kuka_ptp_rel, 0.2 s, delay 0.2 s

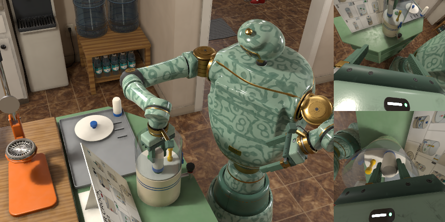R joints 95 30 -74 97 140 -134 -143, 480 -127 230, 0 -1 -100, 98 -18 0, 39. L joints 52 82 -15 139 -82 79 -34, 333 200 338, 26 -70 -66, -94 -35 0, 110. Torso joints 345. Base. Camera 1227 512 1266, -59 -48 -65, -64 77 2

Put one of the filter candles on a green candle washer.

R: PTP_REL {A1 -0.38, A2 0.16, A3 0.32, A4 0.09, A5 -0.40, A6 0.25, A7 -0.29}
R: GRIP(29.2)
L: PTP_REL {A1 0.14, A2 -0.18, A3 -0.11, A4 -0.07, A5 -0.17, A6 0.18, A7 0.03}
